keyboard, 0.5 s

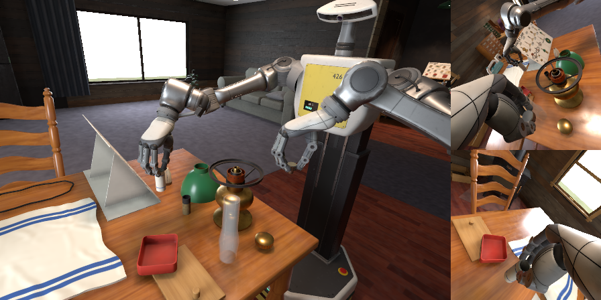R -175 340 625, -1 100 0, -43 0 -90, 20, tips 16 34 133, 25 69 135, 7 71 135, -11 65 132. L 180 259 533, 0 100 0, 98 0 -19, 19, tips 16 -33 134, 25 -68 135, 7 -68 136, -11 -63 132. Base. Camera 1317, 2 40 92, 100 -5 0

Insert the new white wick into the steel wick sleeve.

R> d96 r51 w26 q10 x15 middle -1 -1 -1 L> x15
